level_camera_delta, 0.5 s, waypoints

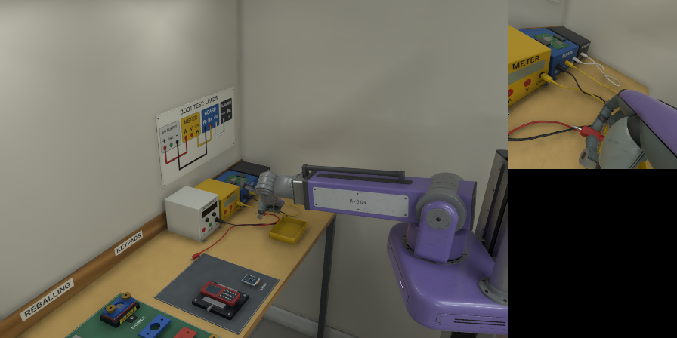R 34 769 1283, -24 97 11, 43 0 90, 0, tips 18 37 104, 19 58 103, 7 33 70, -8 29 64, -17 31 57. Base. Camera 845, 0 41 91, 100 0 0

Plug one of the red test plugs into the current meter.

R439529548508509515501t501511492i502488493m500500500r500500499l501500501 B500500500
